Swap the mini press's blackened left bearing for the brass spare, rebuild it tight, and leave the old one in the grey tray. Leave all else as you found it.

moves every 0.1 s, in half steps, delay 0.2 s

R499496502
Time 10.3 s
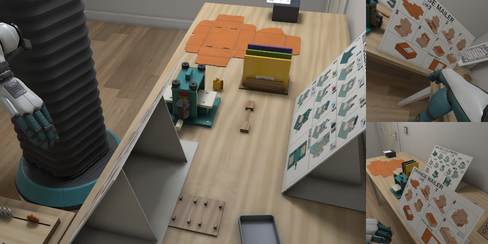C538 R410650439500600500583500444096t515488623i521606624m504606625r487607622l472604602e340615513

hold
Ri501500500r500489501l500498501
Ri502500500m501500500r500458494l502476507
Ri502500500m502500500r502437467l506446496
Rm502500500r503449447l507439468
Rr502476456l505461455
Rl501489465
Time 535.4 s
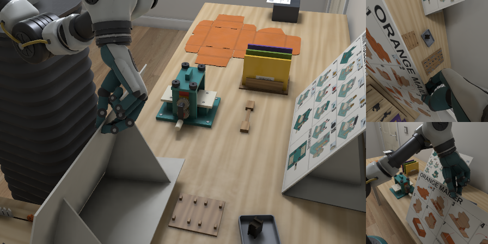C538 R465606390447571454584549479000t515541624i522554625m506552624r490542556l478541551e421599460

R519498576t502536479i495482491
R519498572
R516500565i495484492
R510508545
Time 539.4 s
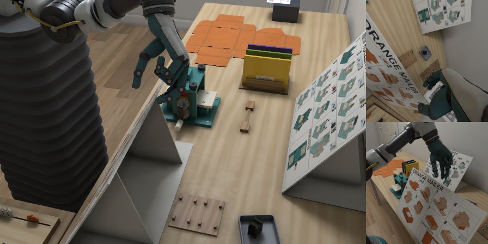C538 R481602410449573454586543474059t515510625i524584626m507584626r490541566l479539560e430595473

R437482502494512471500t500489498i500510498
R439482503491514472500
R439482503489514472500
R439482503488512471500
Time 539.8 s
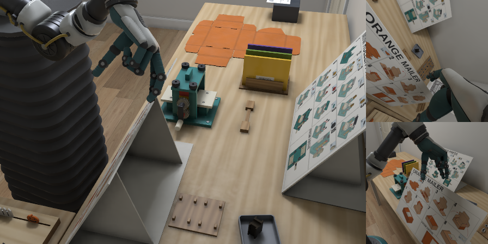C538 R469599410462581455591522464096t515488623i524605624m507606626r490541566l479539560e422607474

R438482505487512473500
R438482505484512475500
R445486503485510479500
R455488504487510482500
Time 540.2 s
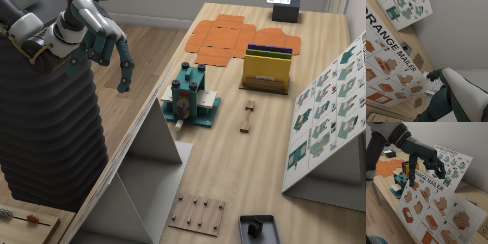C538 R456596410476582449590499455096t515488623i524606624m507606626r490541566l479539560e412617475

R468490503491508487500
R480492505493504494500
hold
hold
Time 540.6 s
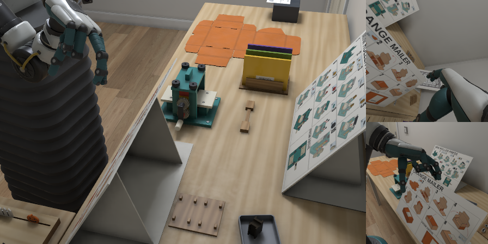C538 R449594410481581444586486451096t515488623i524606624m507606626r490541566l479539560e406622476

R499498502500500500500
hold
hold
hold
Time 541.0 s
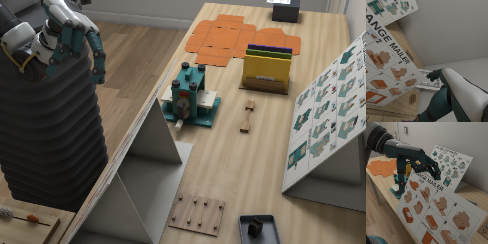C538 R448594410482581444586486451096t515488623i524606624m507606626r490541566l479539560e406622477

hold
hold
hold
hold
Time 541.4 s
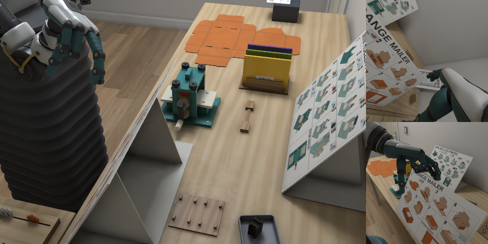C538 R448594410481581444586486451096t515488623i524606624m507606626r490541566l479539560e406622477

hold
hold
hold
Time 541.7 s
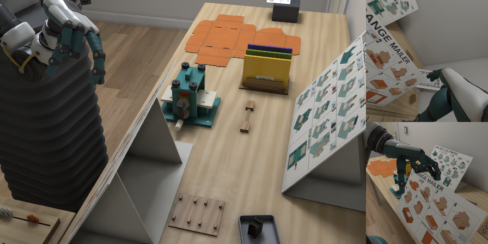C538 R448594410481581444586486451096t515488623i524606624m507606626r490541566l479539560e406622477

hold
hold
hold
hold
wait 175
done
